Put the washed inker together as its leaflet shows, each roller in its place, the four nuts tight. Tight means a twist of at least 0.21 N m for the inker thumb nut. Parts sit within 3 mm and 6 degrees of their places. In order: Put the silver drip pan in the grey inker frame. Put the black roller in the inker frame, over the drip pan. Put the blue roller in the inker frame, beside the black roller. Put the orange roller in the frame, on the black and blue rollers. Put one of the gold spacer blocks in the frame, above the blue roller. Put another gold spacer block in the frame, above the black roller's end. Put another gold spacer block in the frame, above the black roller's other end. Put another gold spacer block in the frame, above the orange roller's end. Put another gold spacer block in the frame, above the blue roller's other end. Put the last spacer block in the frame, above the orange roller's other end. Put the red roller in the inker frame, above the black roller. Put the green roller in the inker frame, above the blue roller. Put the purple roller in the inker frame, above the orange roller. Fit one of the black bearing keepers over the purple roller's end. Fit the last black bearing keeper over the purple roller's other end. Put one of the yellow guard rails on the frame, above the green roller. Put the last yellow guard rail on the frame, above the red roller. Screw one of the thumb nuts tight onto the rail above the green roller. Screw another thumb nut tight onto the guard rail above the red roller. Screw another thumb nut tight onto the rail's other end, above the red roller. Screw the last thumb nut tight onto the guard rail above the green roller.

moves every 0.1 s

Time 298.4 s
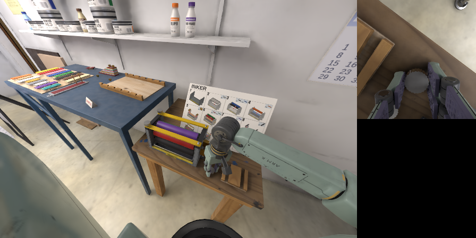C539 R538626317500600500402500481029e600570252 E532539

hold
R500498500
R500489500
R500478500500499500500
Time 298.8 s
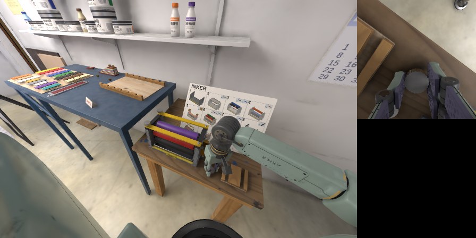C539 R538624317500600500402500482028e600569252 E532539

R498463501500498500500
R496450503500498500500
R494442504499497500500
R493439504499496500500
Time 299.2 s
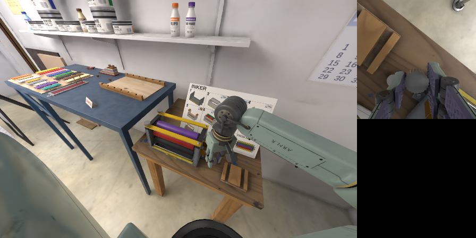C539 R536605318500600500402500478028e598559254 E532539

R492440504500496500500
R491445505500495500500e489470512
R486456508499492500500
R480470511499489500500
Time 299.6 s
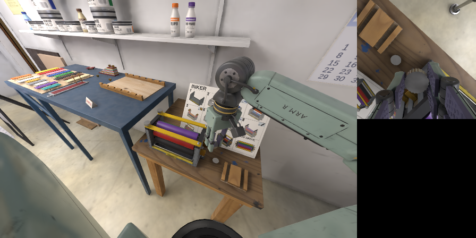C539 R533584320500600500404500472028e593547260 E532539

R474486515500485500500
R471499516501483500500
R478509512500487500500
R489514506500494500500
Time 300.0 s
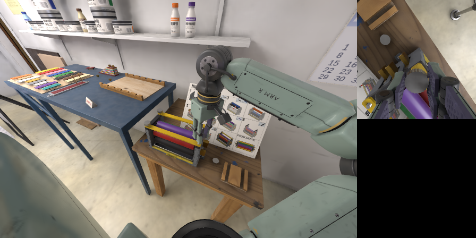C539 R521580326501600499413500451028e589545273 E532539

R496511502
hold
R500500500
hold
R501500500
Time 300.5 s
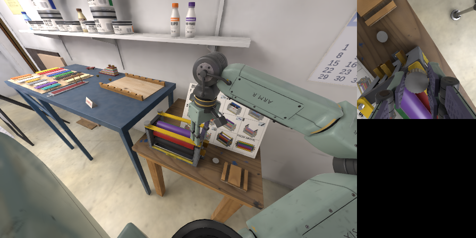C539 R520583327500600500414500449028e589547274 E532539

R501504500500499500500e501500497
R501507499
R500508499
R500506500
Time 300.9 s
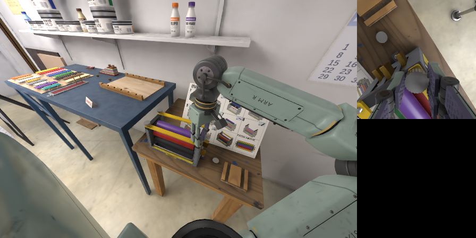C539 R521585326500600500414500449028e590547273 E532539

hold
R500501500
hold
hold
R500501500500524500500
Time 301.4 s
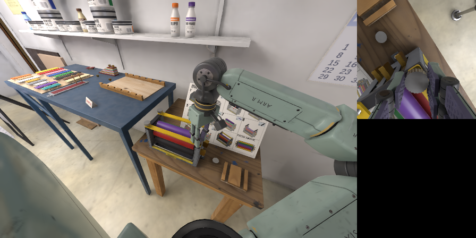C539 R520585326500600500414500449028e590548274 E532539

R500501500500548500500e494473483
R500501500500557500500e495479486
R500501500500557500500e498494496
R500501500500557500500e499497498
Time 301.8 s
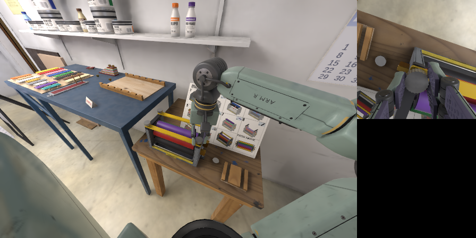C539 R520585326500600500402500522028e588541269 E532539

R500501501500558500500e500498499
R500501501500557500500e501503502
R500501501500557500500e501503502
R500501501500558500500e500502501
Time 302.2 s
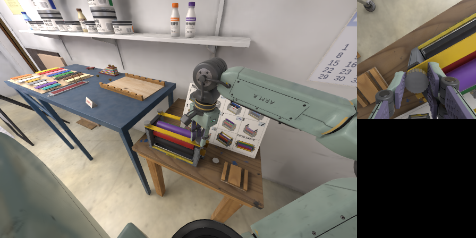C539 R520586326500600500453500588028e588541269 E532539

R500501501500557500500e499498499
R500501501500558500500e500500500
R500501501500557500500e500500500
R500501501500558500500e500501501
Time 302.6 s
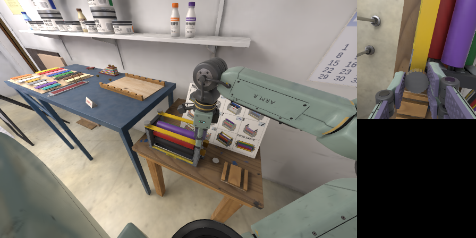C539 R520586327500600500535500594028e588540269 E532539

R501501501500558500500e499498499
R501501501500558500500e499499500
R501501501500558499500e501503503
R501501501500557499500e500502502
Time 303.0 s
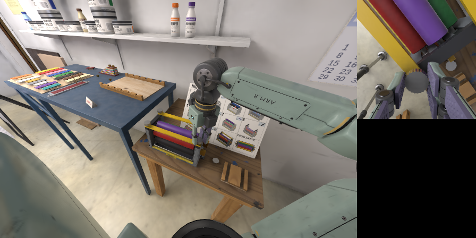C539 R520586327500600500594500535028e588541269 E532539

R501501501500557500500e500500500
R501501501500557500500e500499499
R501501501500558499500e500500501
R501501501500558500500e499500500
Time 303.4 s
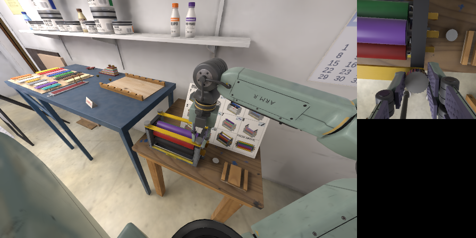C539 R520586327500600500588500453028e588540269 E532539

R501501500500558500500e500500499
R501501500500557500500e499498499
R501501500500557500500e499500501
R501500500500558500500e497491494
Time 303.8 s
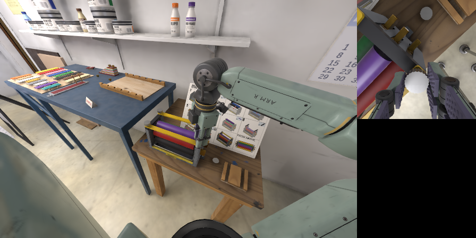C539 R521586327500600500523500403028e588540268 E532539

R501498500500554500500e494485492
R501498500500534500500
R501498500500514500500e498497500
hold
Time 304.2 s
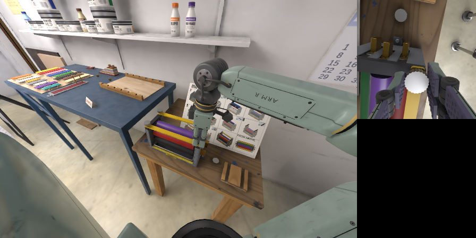C539 R521586326499600500472500404028e587536266 E532539

hold
R500500500500500500500
hold
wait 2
R501499500500496500510
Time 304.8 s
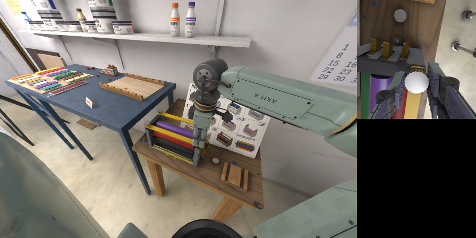C539 R520586326500600500471500404028e587537266 E532539

R501498501500490500508
R501498501500471499500
R500499500500452499500e507527519
R499501500499443500500
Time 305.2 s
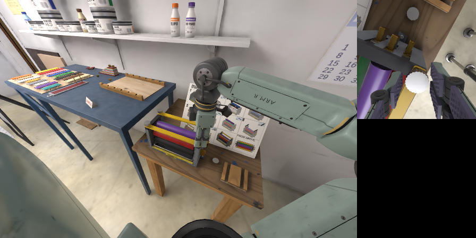C539 R521585327500600500511500401036e589543270 E532539

R500501501499442500500e504520513
R500500500500442500500e501507505
R500500500500441500500e501505503
R500500500500441500500e501502501
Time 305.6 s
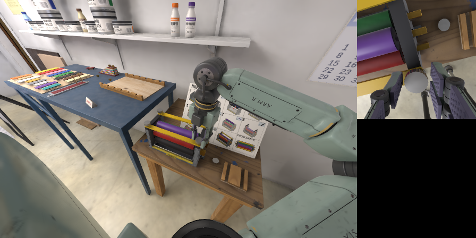C539 R521585327500600500583500444036e590549274 E532539

R500501500500442500500e500500500
R500500500500441500500e500497498
R500500500500441500500e500500500
R500500500500442500500e500500500
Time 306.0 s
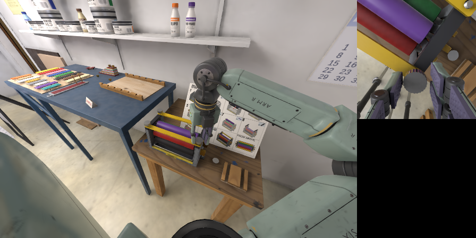C539 R521586327500600500596500527036e590549274 E532539

R499501500500443500500e500500500
R499500500500442500500e500498499
R500500500500441500500e500500500
R500500500500441500500e500499499
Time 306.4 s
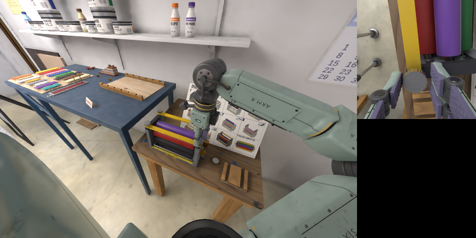C539 R521586327500600500543500590036e590549274 E532539

R500500500500442500500e500501500
R500500500500442500500e500499499
R500501500500442500500e500501501
R500501499500442500500e500500500
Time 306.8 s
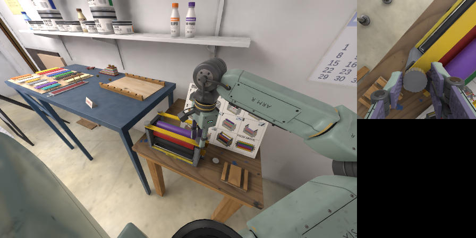C539 R521586327500600500469500595036e590549274 E532539

R500500499499441500500e500500500
R500500500500442500500e500503502
R500500500500442500500e500502501
R500500500500441500500e499497499
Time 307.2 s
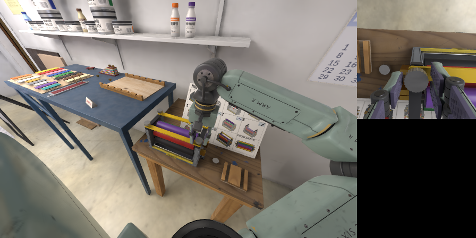C539 R520586327500600500404500528036e590549274 E532539

R500500500500441500500e499496498
R500500500500442500500e501505503
R500501500500445500500
R500501500500466500500
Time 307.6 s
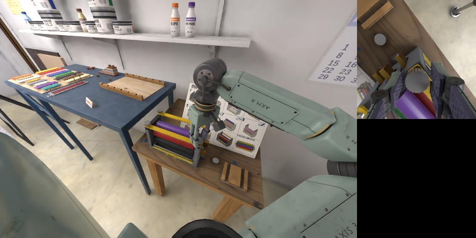C539 R521586327500600500415500447036e590552276 E532539

hold
R500499500500498500500
R500500500500500500500
R500500500500501500464
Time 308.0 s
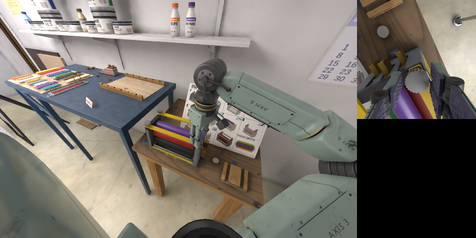C539 R521586327500600500422500437036e590555278 E532539

R500500500500503500500e499494497
R500500500500509500500
R500500500500528500500
R500500500500547500500
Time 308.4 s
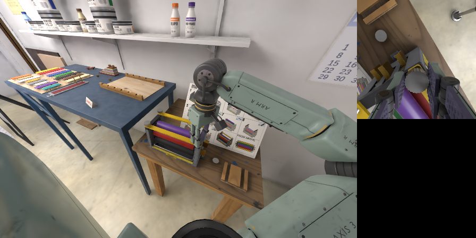C539 R520586327500600500411500454028e590551275 E532539

R500500500500556500500e494468480
R500500500500557500500e493471482
R500500500500557500500e496485491
R500500500500558500500e499497499
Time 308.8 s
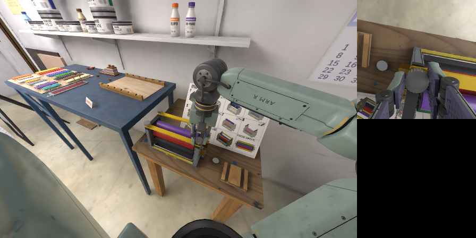C539 R521586327500600500406500535028e588540269 E532539

R500500500500558500500e500501501
R500500500500558500500e500503502
R500500501500558500500e499499500
R500500501500559500500e499498500
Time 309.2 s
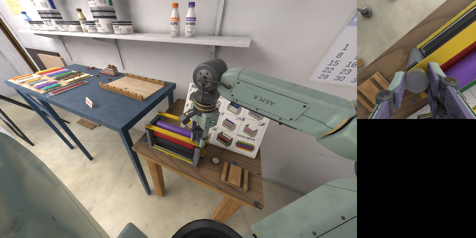C539 R521586326500600500465500594028e588540269 E532539

R500500501500559500500e500501502
R500500501500558500500e500502502
R500500501500558500500e500501502
R500500501500557500500e499498499
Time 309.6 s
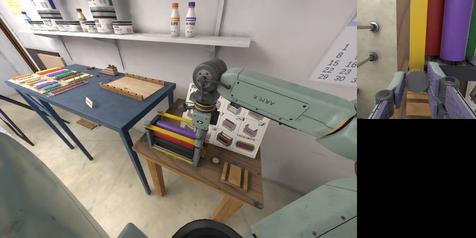C539 R520586326500600500549500587028e588541269 E532539

R500500501500557500500e500499499
R501500501500558500500e500500500
R501500501500559500500e500501501
R501500501500557500500e499498499
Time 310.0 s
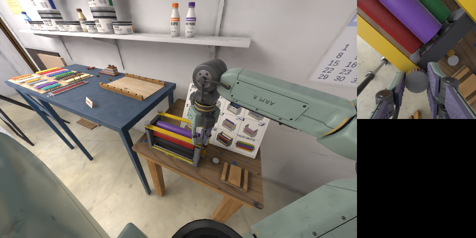C539 R520586326500600500598500520028e588540269 E532539

R501500501500557500500e500499499
R501500501500559500500e501502501
R501500501500558500500e500501501
R501500500500559500500e500501500
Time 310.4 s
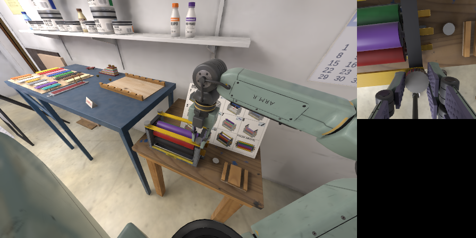C539 R520586326500600500580500439028e588540269 E532539

R501500500500558500500e500499499
R501500500500558500500e500500500
R501500500500557500500e497491494
R501500500500554500500e498493495
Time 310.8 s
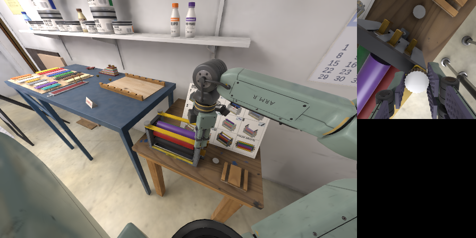C539 R520586327500600500506500400028e588539268 E532539

R501500500500534500500e500500500
R501500500500512500500
hold
hold
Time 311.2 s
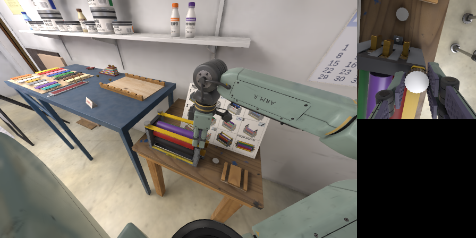C539 R520587327499600500476500403028e588539267 E532539

R501500499500497499510
R501500499500491499508
R500500500500471500500
R499500500500452500500e507529518
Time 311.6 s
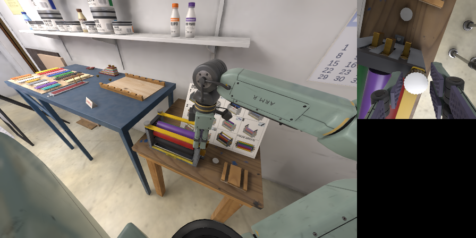C539 R521587326500600500496500400036e589542269 E532539

R500501500500445500500
R500501500500442500500e503518511
R500500501500442500500e500500501
R500499500500443500500e499495498
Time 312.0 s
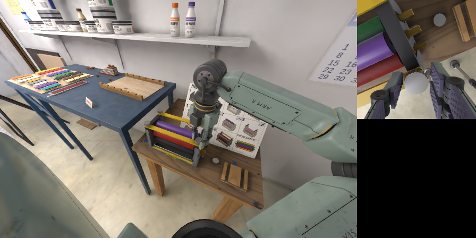C539 R520587327500600500572500431036e590549274 E532539

R500500500500443500500e500501501
R501501500500443500500e499501501
R500500500500441500500e499497499
R500500500500441500500e499496498
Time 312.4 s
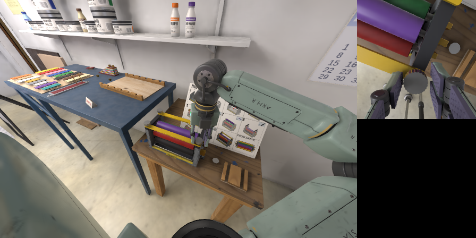C539 R521586327500600500600500508036e590549274 E532539

R500500500500441500500e500501501
R500500500500441500500e500503502
R500500500500442500500e500500500
R500500500500441500500e500501501
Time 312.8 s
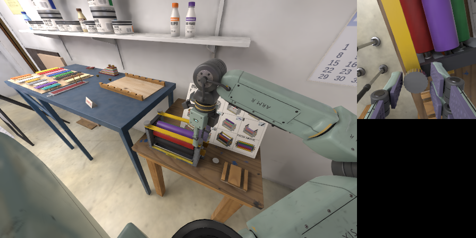C539 R521586327500600500559500581036e590549274 E532539

R500500500500442500500e500501501
R500500501500442500500e500498499
R500500500500442500500e500497498
R500500500500441500500e500501501
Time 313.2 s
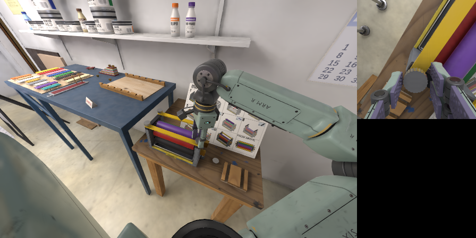C539 R521586327500600500488500599036e590549274 E532539

R500500500500442500500e500504503
R500500500500443500500e500500500
R499500500500442500500e499495497
R499500500500441500500e500498499
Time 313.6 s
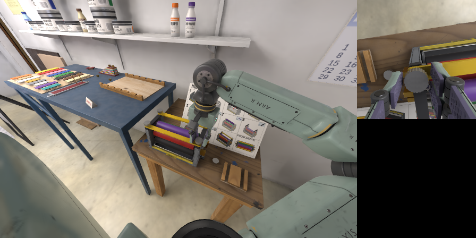C539 R520586327500600500411500546036e590549274 E532539

R500500500500442500500e501503501
R500500500500442500500e500500500
R500500499500441500500e501509505
R500500499500446500500
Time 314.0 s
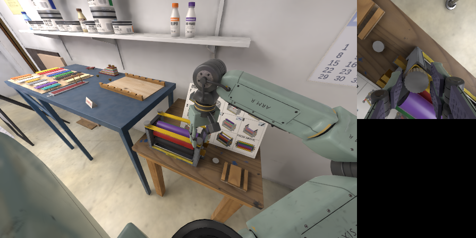C539 R520586327500600500407500463036e590551275 E532539

R500500500500466500500
R500500501500488500500
R500500500
hold
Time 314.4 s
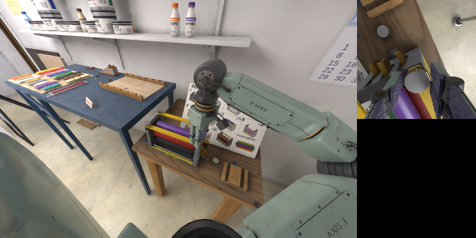C539 R520586327500600500423500436036e591556278 E532539

hold
hold
hold
R499500500
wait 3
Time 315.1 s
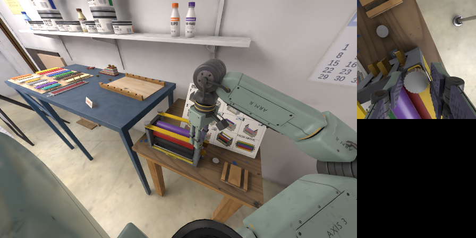C539 R520586327500600500423500437036e591555278 E532539

R500500499500502500464
R500500500500509500500e499491495
R500500500500528500500
R500500499500547500500
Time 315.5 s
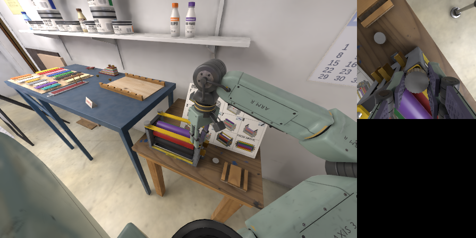C539 R520587327500600500408500461028e590552276 E532539

R500500499500556500500
R500500499499558500500e492466480
R500500499499559500500e494478488
R499500499500559500500e499496498
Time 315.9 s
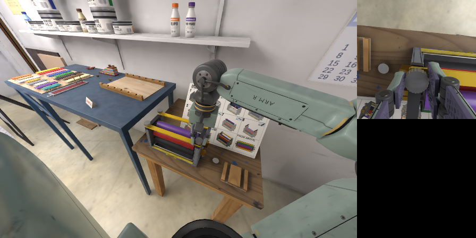C539 R521587327500600500410500543028e588541269 E532539

R499500500500558500500e500501501
R499500500500559500500e500500500
R499500500500558500500e500499499
R500500500500559500500e500500501
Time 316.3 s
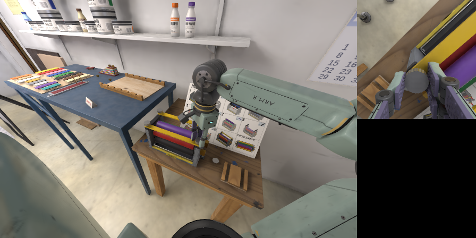C539 R520587327500600500473500596028e588540269 E532539

R499500500500558500500e501503502
R500500500500559500500e500500500
R500500500500558500500e499497498
R500500500500558500500e500499499
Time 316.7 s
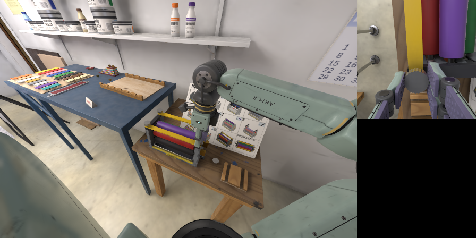C539 R521587326500600500556500583028e588540269 E532539

R500500500500558500500e501503502
R500500500500559500500e500500500
R500500500500558500500e499499499
R500500500500558500500e500500500
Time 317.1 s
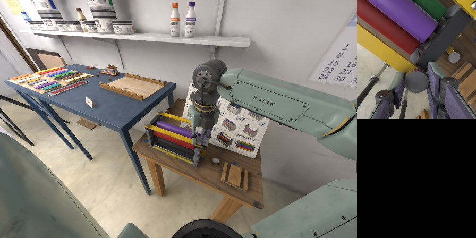C539 R520587326500600500599500511028e588540268 E532539

R500500500500558500500e500501501
R500500500500558500500e501503502
R500500500500557500500e500499499
R501500500500558500500e499498499
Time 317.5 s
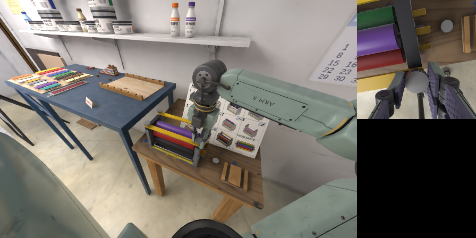C539 R520587326500600500574500433028e588541269 E532539

R501500500500558500500e500501501
R500500500500559500500e500502501
R500500500500559500500e498494496
R500500499500554500500
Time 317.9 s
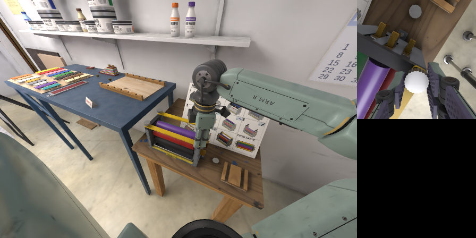C539 R520587326500600500498500400028e588540268 E532539

R500500499500534500500e494484491
hold
R500500499500502500500
hold
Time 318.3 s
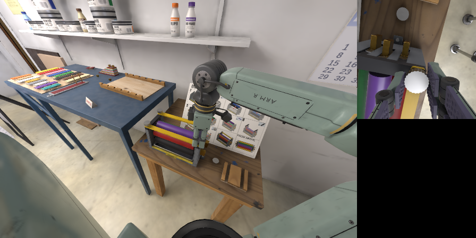C539 R520587326500600500477500403028e587536266 E532539

hold
R500500499500497500510
R500500499500490500508
R500500499500471500500
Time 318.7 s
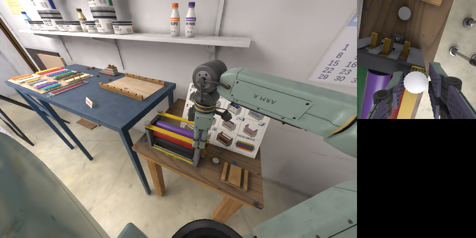C539 R520587326500600500483500401032e587537266 E532539

R500500500500453500500e508528518
R500500500500444500500
R501500500500442500500
R500500500500443500500e502515511
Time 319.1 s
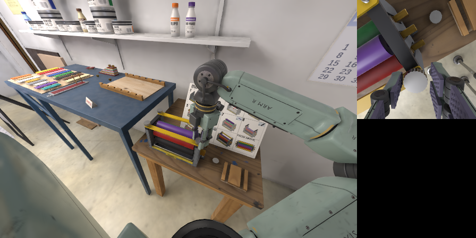C539 R521587326499600500564500423036e590549273 E532539

R500501501500443499500e499500502
R500500500500442499500e498492497
R500500500500443500500e500499499
R500500500500443500500e501503501
